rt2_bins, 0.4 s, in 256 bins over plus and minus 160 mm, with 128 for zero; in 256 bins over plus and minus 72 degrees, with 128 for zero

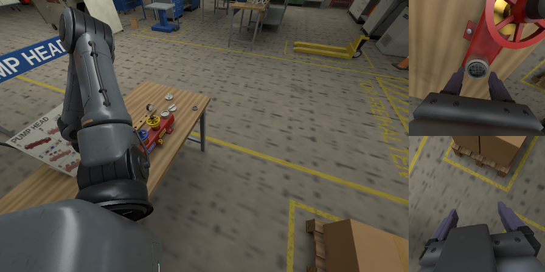R 348 -219 848, 48 0 -88, 0 -100 0, 94. L -170 464 949, -6 -14 -99, 92 -39 0, 56. Base. Head 75 52. Camera 180 73 1594, 16 60 -78, 96 -26 0

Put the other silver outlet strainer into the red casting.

0 128 128 128 128 128 128 0 158 152 173 128 128 128 103 128 128 128 128 128
